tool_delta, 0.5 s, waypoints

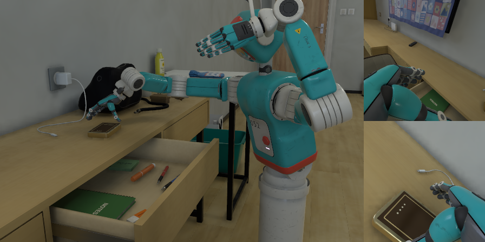R -251 278 1060, -10 94 -33, -98 -4 18, 63, tips 10 -21 73, 14 82 74, 3 83 75, -8 83 72, -19 78 60. L 62 32 758, -66 46 59, 66 -3 75, 63, tips 10 8 81, 14 -69 82, 3 -70 83, -8 -70 80, -19 -69 68. Camera 1020, 0 26 97, 100 1 0

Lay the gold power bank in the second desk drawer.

R488500530500500500500t500506504i500494504m500495502r500499501l500500500 L500500500500500500500
